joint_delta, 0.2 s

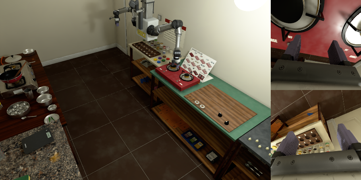R joints 69 124 -63 132 104 -88 28, 199 -530 1138, 0 0 -100, -29 -96 0, 94. L joints 19 126 -98 109 -41 20 -50, 31 679 944, 0 0 -100, -10 100 0, 66. Torso joints 374. Base. Camera 1492 2097 2165, -41 -66 -63, -85 53 -1

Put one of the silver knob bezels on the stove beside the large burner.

L555482476405533573474500 B500500500
